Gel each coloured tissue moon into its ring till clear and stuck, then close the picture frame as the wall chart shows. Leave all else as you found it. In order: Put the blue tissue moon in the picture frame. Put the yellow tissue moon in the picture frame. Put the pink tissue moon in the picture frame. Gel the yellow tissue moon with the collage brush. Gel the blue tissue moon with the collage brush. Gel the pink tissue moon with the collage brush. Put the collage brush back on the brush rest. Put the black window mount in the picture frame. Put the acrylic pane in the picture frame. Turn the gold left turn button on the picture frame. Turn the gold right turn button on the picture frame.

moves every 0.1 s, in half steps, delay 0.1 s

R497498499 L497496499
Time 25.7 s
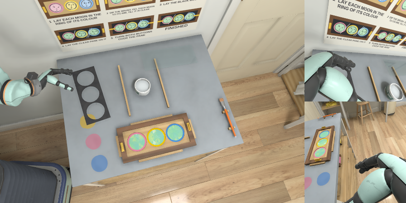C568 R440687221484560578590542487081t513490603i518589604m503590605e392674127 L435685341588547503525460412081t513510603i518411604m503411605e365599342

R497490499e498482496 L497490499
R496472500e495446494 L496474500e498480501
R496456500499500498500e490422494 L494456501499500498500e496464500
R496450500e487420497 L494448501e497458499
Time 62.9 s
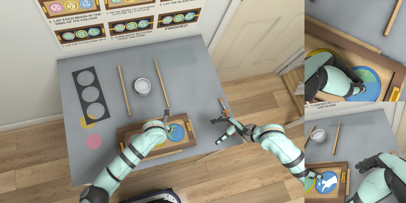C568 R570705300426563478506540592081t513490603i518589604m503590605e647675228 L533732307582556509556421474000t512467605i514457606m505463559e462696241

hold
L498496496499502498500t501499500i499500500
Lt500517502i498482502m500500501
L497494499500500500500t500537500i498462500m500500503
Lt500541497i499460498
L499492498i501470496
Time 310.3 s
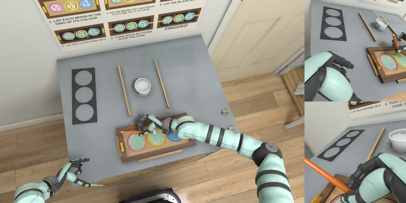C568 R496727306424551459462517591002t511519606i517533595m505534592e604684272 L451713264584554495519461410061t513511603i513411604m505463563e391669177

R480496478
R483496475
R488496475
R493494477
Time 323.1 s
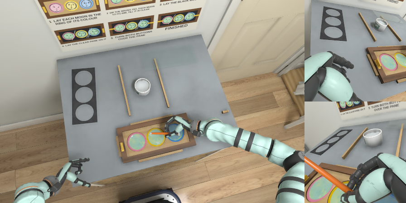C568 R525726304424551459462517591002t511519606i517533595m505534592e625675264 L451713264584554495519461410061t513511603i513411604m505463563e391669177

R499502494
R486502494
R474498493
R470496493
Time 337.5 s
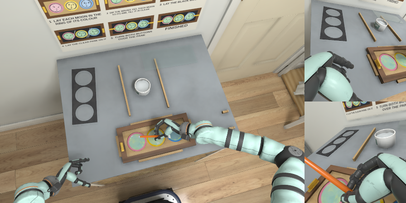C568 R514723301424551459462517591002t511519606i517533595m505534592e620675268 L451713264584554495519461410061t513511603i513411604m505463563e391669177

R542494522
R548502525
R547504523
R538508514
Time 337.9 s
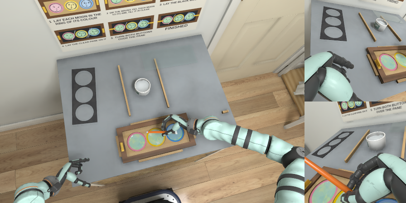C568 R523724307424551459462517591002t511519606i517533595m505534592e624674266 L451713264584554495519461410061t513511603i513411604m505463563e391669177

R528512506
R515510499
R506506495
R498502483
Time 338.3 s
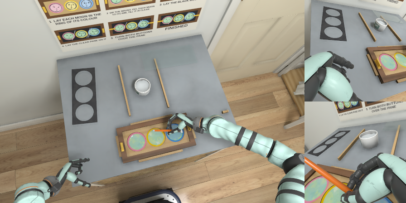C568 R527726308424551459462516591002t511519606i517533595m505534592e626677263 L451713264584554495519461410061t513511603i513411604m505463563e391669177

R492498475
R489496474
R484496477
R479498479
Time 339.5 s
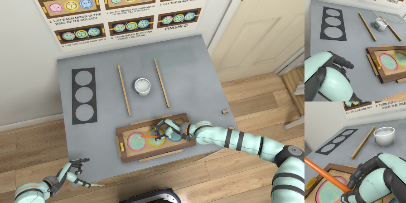C568 R513726303424551459462517591002t511519606i517533595m505534592e618676270 L451713264584554495519461410061t513511603i513411604m505463563e392669177

R491490509
R497480504
R501474497
R503482496
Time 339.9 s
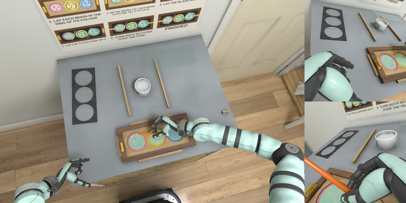C568 R512723304424551459462516591002t511519606i517533595m505534592e617675271 L451713264584554495519461410061t513511603i513411604m505463563e391669177

hold
hold
hold
hold
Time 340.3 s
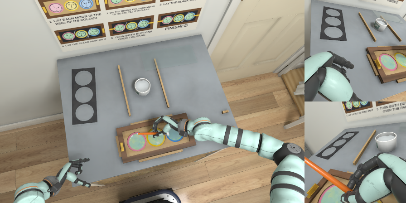C568 R512723304424551459462517591002t511519606i517533595m505534592e618674271 L451713264584554495519461410061t513511603i513411604m505463563e392669177

hold
hold
R506496499
R525498505
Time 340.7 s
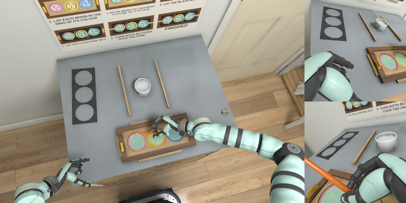C568 R512723304424551459462516591002t511519606i517533595m505534592e618674271 L451713264584554495519461410061t513511603i513411604m505463563e391669177

R545500509
R555502513
R555504513
R545508509
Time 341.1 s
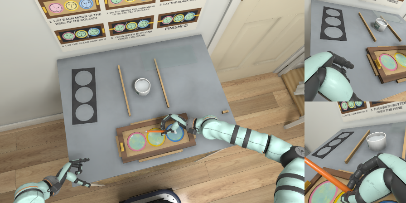C568 R523724307424551459462517591002t511519606i517533595m505534592e624674266 L451713264584554495519461410061t513511603i513411604m505463563e391669177

R530512505
R515510504
R504506504
R492502511
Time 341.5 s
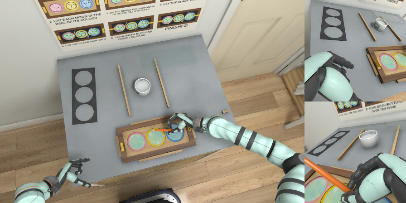C568 R527726308424551459462517591002t511519606i517533595m505534592e625678263 L451713264584554495519461410061t513511603i513411604m505463563e392669177

R484498517
R478496515
R474498511
R471498505
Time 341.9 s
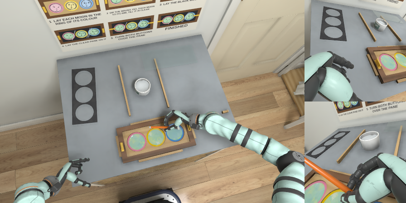C568 R522726312424551459462517591002t511519606i517533595m505534592e620679266 L451713264584554495519461410061t513511603i513411604m505463563e392669177

R473498500
R473496495
R474496488
R477496485
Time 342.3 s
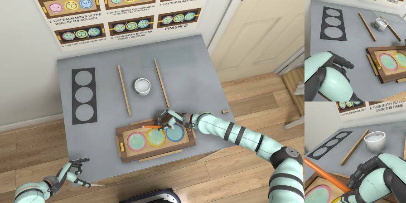C568 R517726312424551459462516591002t511519606i517533595m505534592e617679268 L451713264584554495519461410061t513511603i513411604m505463563e391669177

R481496480
R484496477
R487496473e495472518
R493494477e497478513
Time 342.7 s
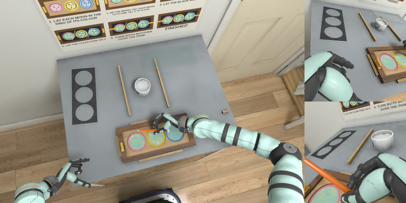C568 R512726307424551459462516591002t511519606i517533595m505534592e616676271 L451713264584554495519461410061t513511603i513411604m505463563e391669177

R496490484e501494502
R497480490e504504496
R500474496
R501482497
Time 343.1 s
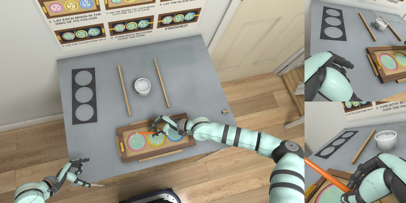C568 R511724305424551459462516591002t511519606i517533595m505534592e616673272 L451713264584554495519461410061t513511603i513411604m505463563e392669177

hold
hold
hold
hold
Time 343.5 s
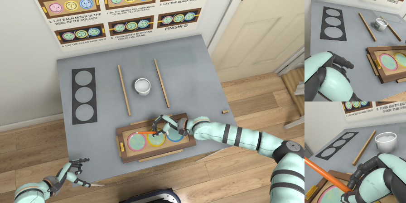C568 R511723305424551459462517591002t511519606i517533595m505534592e617673272 L451713264584554495519461410061t513511603i513411604m505463563e392669177

hold
hold
hold
hold
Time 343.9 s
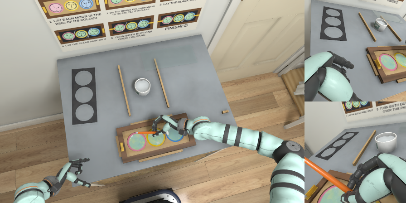C568 R511723305424551459462516591002t511519606i517533595m505534592e617673272 L451713264584554495519461410061t513511603i513411604m505463563e392669177

hold
hold
hold
hold
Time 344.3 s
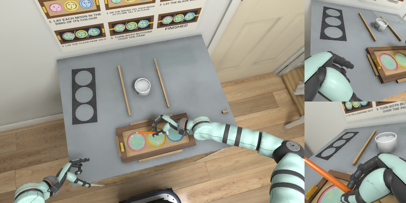C568 R511723305424551459462516591002t511519606i517533595m505534592e617673272 L451713264584554495519461410061t513511603i513411604m505463563e392669177

hold
hold
hold
R496480506
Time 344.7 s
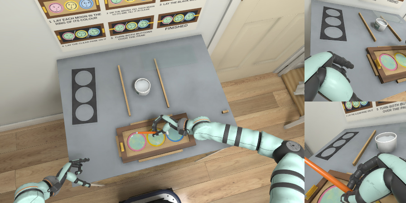C568 R511723305424551459462516591002t511519606i517533595m505534592e617673272 L451713264584554495519461410061t513511603i513411604m505463563e392669177

R493460517500502500500
R487448531502504499500
R478444546504504500500
R470458566512510501500
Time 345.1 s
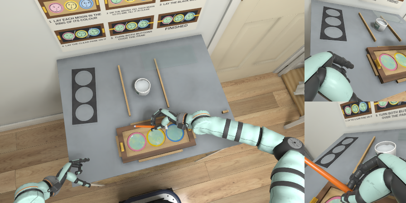C568 R508713312423552462464515592002t511519606i517533595m505534592e614668276 L451713264584554495519461410061t513511603i513411604m505463563e392669177

R464476580518516500500
R460486587519520502500
R460490591521522501500
R460492591521522501500
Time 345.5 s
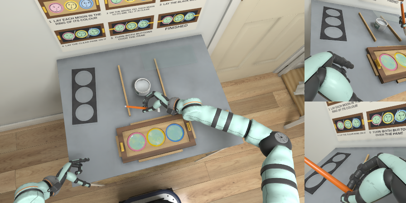C568 R499710332419555479476502597002t511519606i517533595m505534592e602672280 L451713264584554495519461410061t513511603i513411604m505463563e391669177

R460492591521522501500
R461494588521520501500
R463498583521520501500
R470508566516518501500
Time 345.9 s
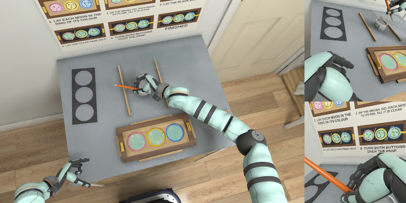C568 R490709352417556499490488599002t511519606i517533595m505533592e584676282 L451713264584554495519461410061t513511603i513411604m505463563e391669177

R480524546512512501500
R491538522507508501500
R499544507
R503542501
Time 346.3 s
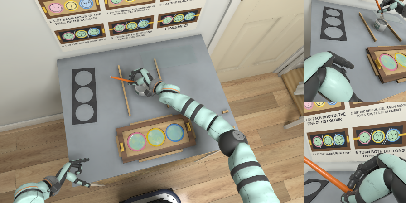C568 R487717359417556506496483598002t511519606i517533595m505533592e573677282 L451714264584554495519461410061t513511603i513411604m505463563e391669177

R503532501
R502516499
hold
hold
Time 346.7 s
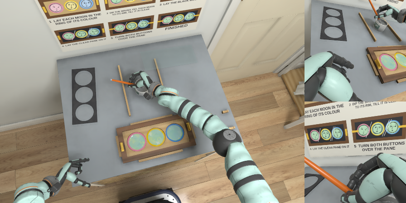C568 R487721360417556507496482598002t511519606i517533595m505534592e569675282 L451714264584554495519461410061t513511603i513411604m505463563e391669177

R504496496
hold
hold
hold
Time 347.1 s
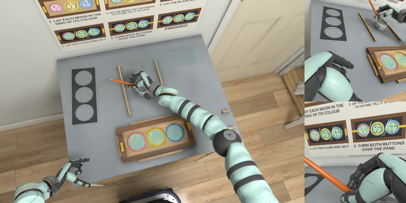C568 R487722360417556507496482598002t511519606i517533595m505534592e569675282 L451713264584554495519461410061t513511603i513411604m505463563e391669177

hold
hold
hold
hold
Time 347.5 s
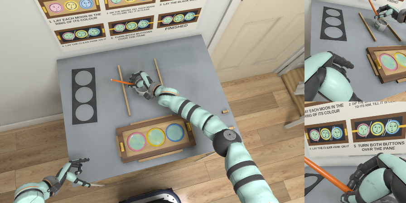C568 R487722360417556507496482598002t511519606i517533595m505534592e569675282 L451713264584554495519461410061t513511603i513411604m505463563e391669177

hold
hold
hold
hold
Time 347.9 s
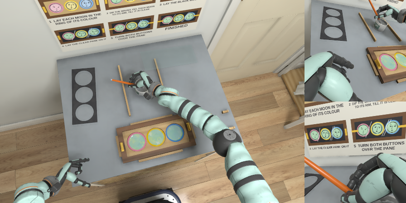C568 R487722360417556507496482598002t511519606i517533595m505534592e569675282 L451713264584554495519461410061t513511603i513411604m505463563e391669177

hold
hold
hold
hold
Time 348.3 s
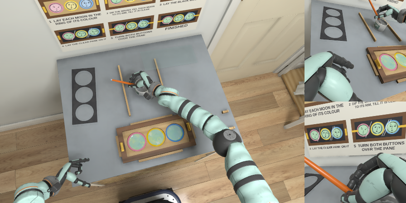C568 R487722360417556507496482598002t511519606i517533595m505534592e569675282 L451713264584554495519461410061t513511603i513411604m505463563e391669177

hold
hold
hold
R502478495
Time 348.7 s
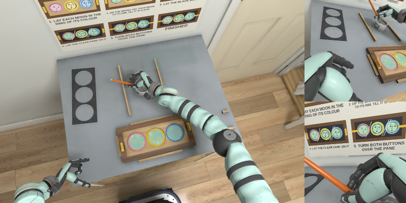C568 R487722360417556507496482598002t511519606i517533595m505534592e569675282 L451713264584554495519461410061t513511603i513411604m505463563e391669177

R502458495
R505446493498498501500
R505440488498494501500
R508456480491488500500
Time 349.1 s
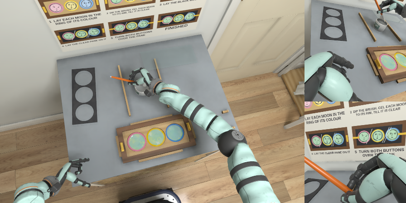C568 R487713359417556505495483598002t511519606i517533595m505534592e573677282 L451713264584554495519461410061t513511603i513411604m505463563e391669177

R519482475481484498500e531460518
R527494469477480498500e530506496
R522492460476474501500
R522492460476474501500
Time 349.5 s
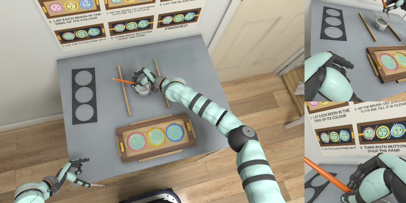C568 R491709352419556484480499598002t511519606i517533595m505533592e582672284 L451713264584554495519461410061t513511603i513411604m505463563e391669177

R525496461476474501500
R534502452479478499500
R544508440482482500500
R551512432488488499500
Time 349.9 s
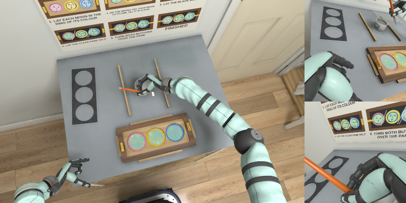C568 R498710341423552462464514592001t511519606i517533595m505533592e590675282 L451714264584554495519461410061t513511603i513411604m505463563e392669177

R557514427
R561518425
R561518425e581498466
R558518424
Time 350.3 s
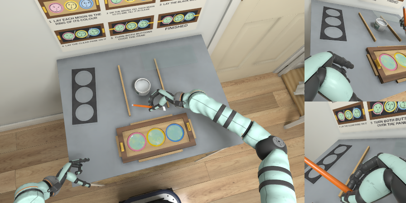C568 R511714325424552460463516592002t511519606i517533595m505533592e609675275 L451713264584554495519461410061t513511603i513411604m505463563e392669177

R558518424
R557520429
R549520438
R534522456
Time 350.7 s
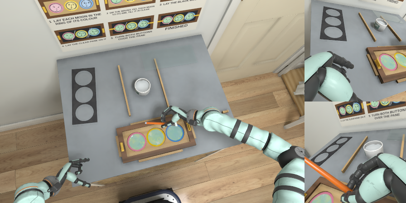C568 R522719310424552460463516591002t511519606i517533595m505533592e624674266 L451713264584554495519461410061t513511603i513411604m505463563e392669177

R515524477
R504518491
hold
hold
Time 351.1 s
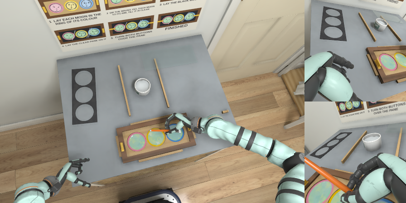C568 R524723307424551460463517591002t511519606i517533595m505533592e625676263 L451713264584554495519461410061t513511603i513411604m505463563e392669177

hold
hold
hold
hold
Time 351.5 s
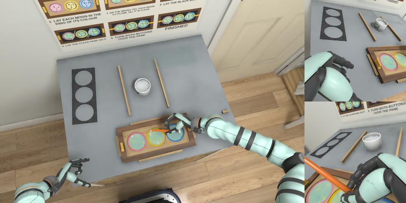C568 R524723307424551460463517591002t511519606i517533595m505533592e625676263 L451713264584554495519461410061t513511603i513411604m505463563e392669177

hold
hold
hold
hold
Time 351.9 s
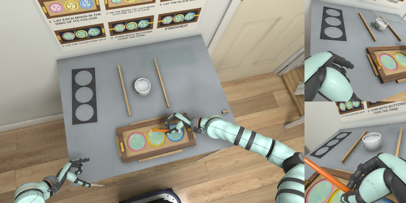C568 R524723307424551460463517591002t511519606i517533595m505534592e625676263 L451713264584554495519461410061t513511603i513411604m505463563e392669177

hold
hold
hold
hold
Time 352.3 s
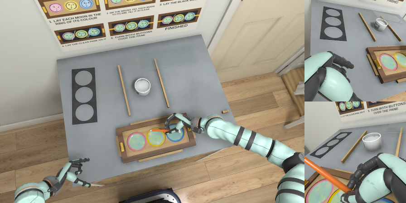C568 R524723307424551460463517591002t511519606i517533595m505534592e625676263 L451713264584554495519461410061t513511603i513411604m505463563e392669177

hold
hold
hold
hold
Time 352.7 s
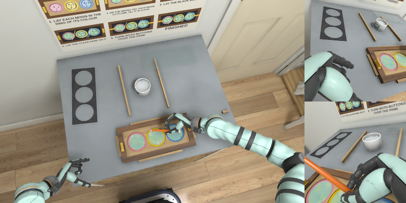C568 R524723307424551460463517591002t511519606i517533595m505534592e625676263 L451713264584554495519461410061t513511603i513411604m505463563e392669177

hold
hold
hold
hold
